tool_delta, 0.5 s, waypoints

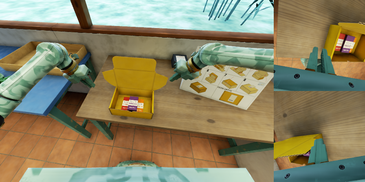R 198 395 394, -41 88 23, 89 44 -11, 0. L -248 405 357, 32 94 7, 94 -32 -11, 9. Base. Head 0 52. Camera 580, 0 79 62, 100 0 0

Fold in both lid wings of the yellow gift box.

R501500501500500500500 L587513505485506499491 B500500500
